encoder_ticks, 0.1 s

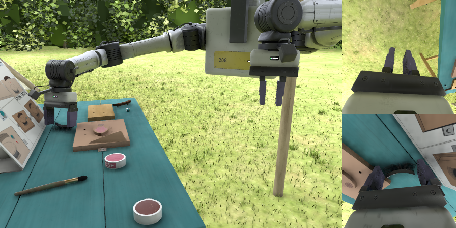R joints 73 52 -76 72 -101 76 6, 636 -428 31, 19 5 -98, 23 -97 0, 80. L joints 104 41 -102 91 -86 84 62, 596 244 179, 12 3 -99, 24 -97 0, 22. Torso joints 252. Base. Camera 1219 372 330, -82 -50 -29, -52 85 -1
2878,2641,1181,2865,899,2908,2114,80,3237,2519,886,3079,1073,3004,2759,22,252,0,0,2048

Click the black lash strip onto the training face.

2878,2641,1181,2865,899,2908,2114,40,3237,2519,886,3079,1073,3005,2759,22,252,0,0,2048
